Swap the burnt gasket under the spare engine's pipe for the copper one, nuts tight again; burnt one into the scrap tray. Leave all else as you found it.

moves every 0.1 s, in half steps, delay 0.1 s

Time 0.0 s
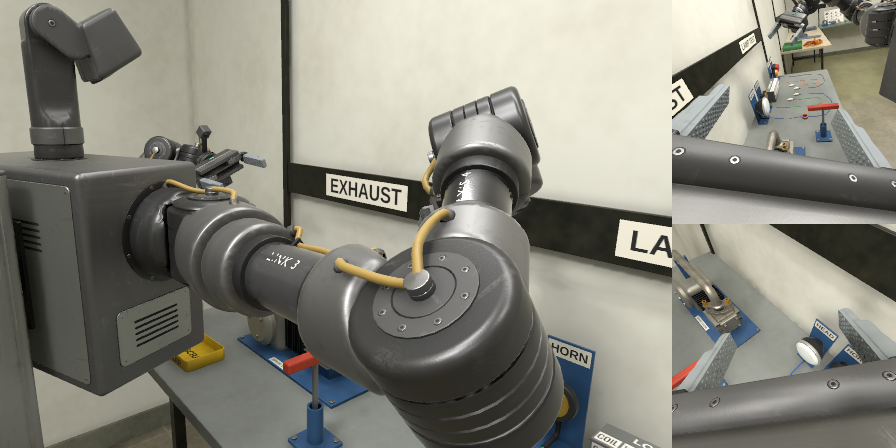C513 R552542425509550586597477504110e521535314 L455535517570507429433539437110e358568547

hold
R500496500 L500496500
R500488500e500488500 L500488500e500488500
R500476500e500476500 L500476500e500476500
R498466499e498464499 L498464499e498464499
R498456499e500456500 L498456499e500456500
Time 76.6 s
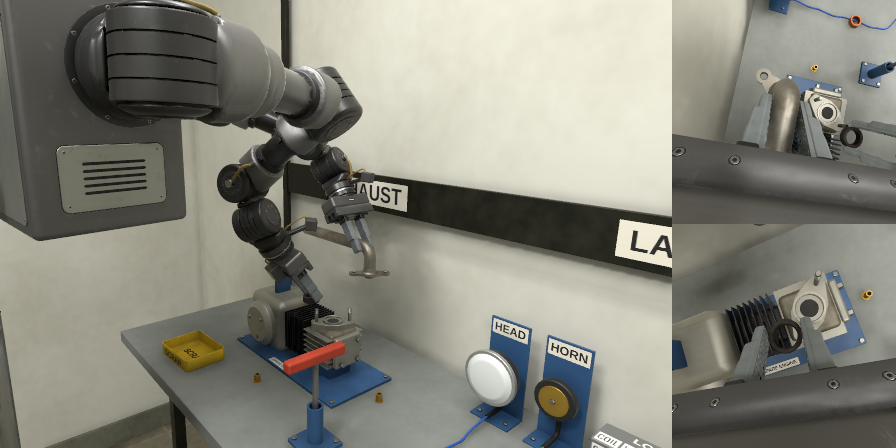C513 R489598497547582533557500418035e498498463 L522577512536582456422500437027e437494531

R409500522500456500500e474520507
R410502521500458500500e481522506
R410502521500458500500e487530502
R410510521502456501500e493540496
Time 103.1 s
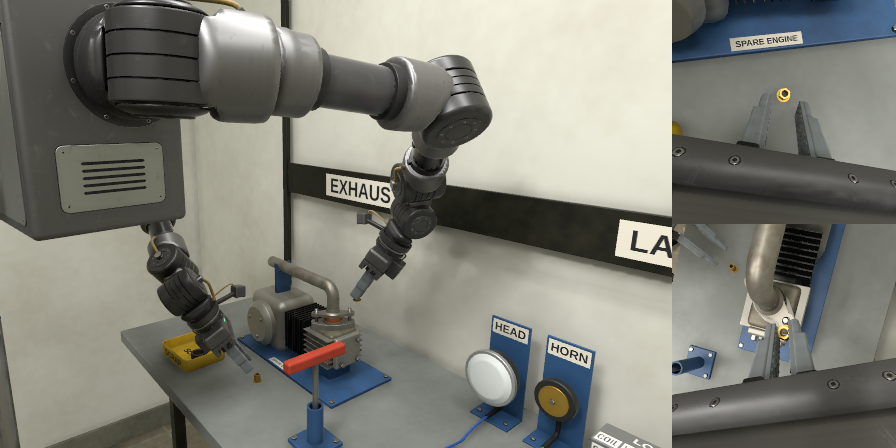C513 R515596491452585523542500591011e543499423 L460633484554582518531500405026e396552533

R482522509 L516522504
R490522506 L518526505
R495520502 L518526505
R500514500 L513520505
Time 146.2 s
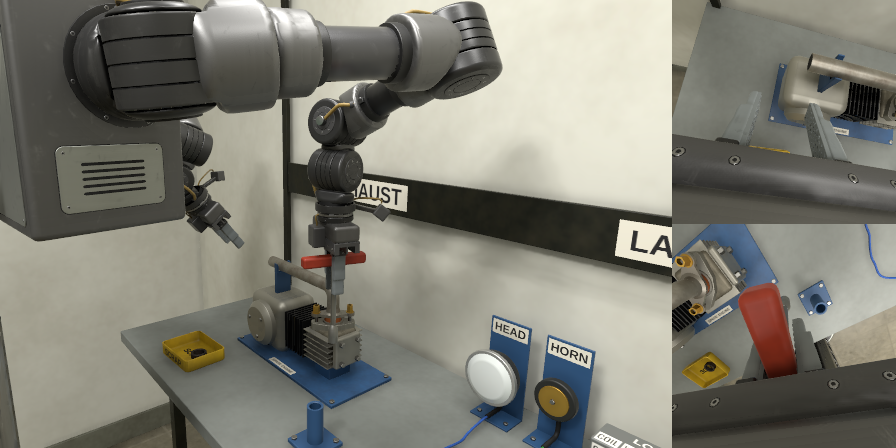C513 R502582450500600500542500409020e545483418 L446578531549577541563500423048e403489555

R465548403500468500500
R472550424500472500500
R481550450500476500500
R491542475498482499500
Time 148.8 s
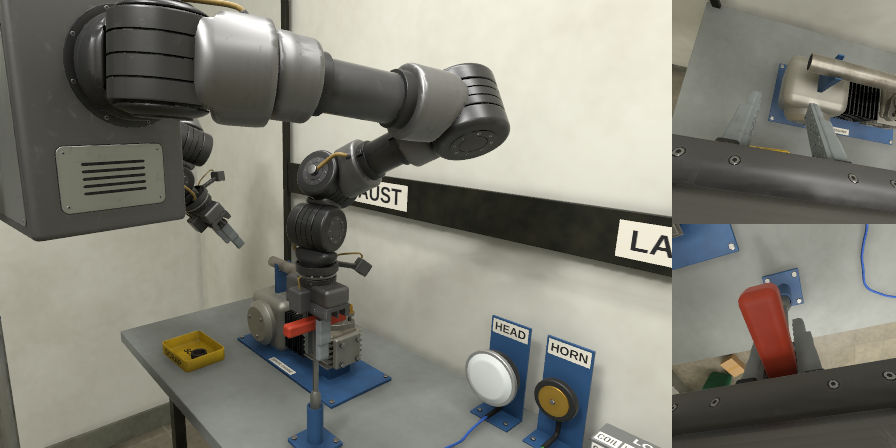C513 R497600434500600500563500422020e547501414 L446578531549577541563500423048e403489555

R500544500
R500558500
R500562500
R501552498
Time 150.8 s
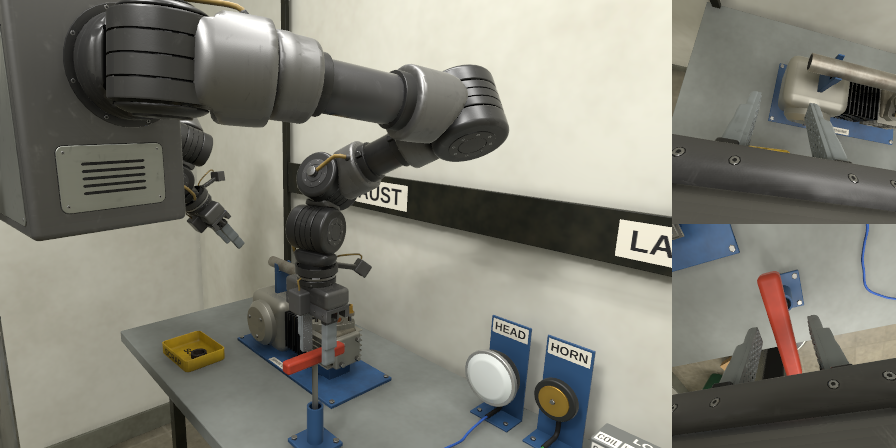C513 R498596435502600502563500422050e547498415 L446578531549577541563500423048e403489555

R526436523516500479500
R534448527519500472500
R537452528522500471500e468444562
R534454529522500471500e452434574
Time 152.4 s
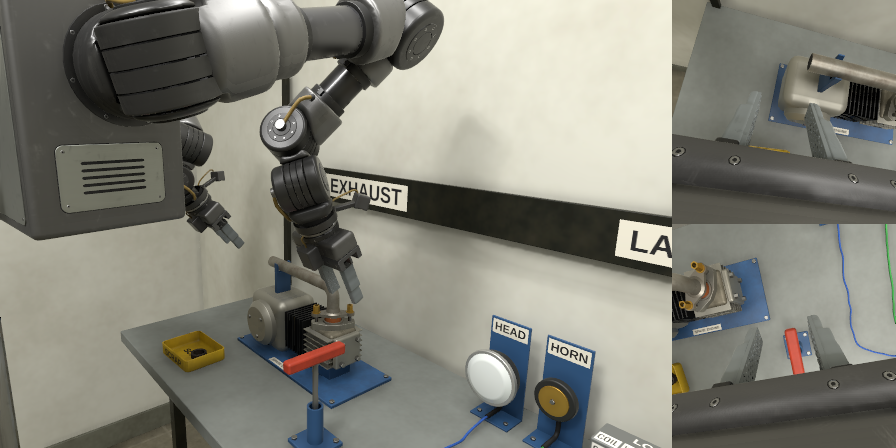C513 R509577444533591527563500423050e528469440 L446578531549577541563500423048e402489555

hold
hold
hold
hold
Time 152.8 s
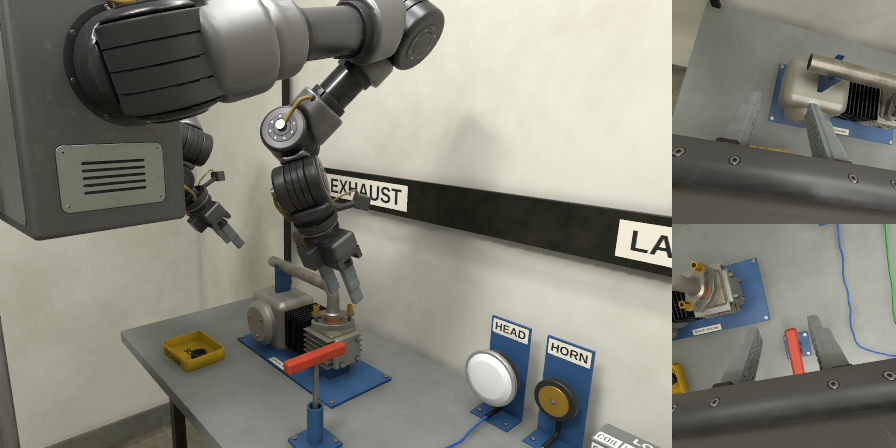C513 R509577444533591527563500423050e528469440 L446578531549577541563500423048e402489555

hold
hold
hold
hold
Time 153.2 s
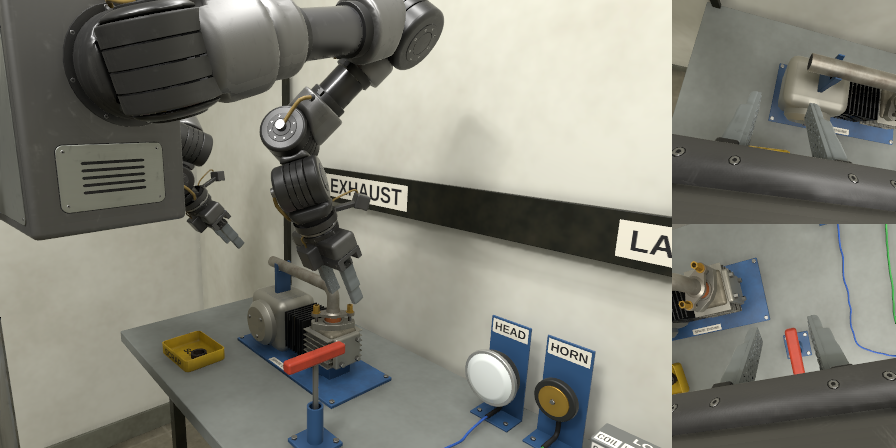C513 R509577444533591527563500423050e528469440 L446578531549577541563500423048e402489555

hold
hold
hold
hold
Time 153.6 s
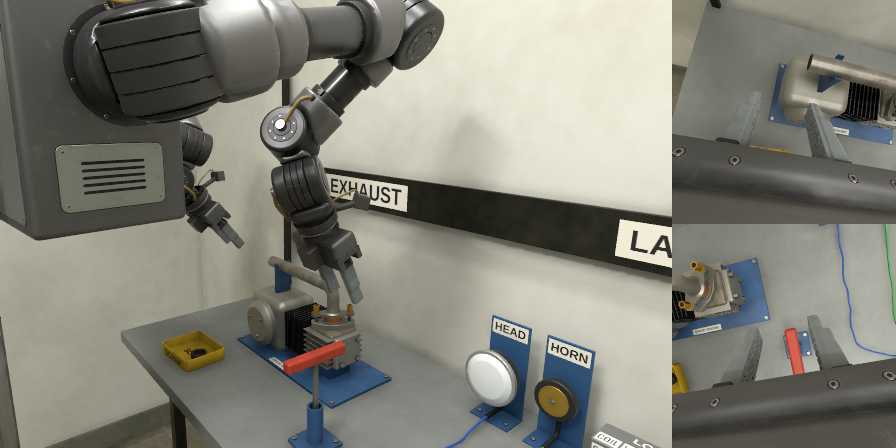C513 R509577444533591527563500423050e528469440 L446578531549577541563500423048e402489555

done
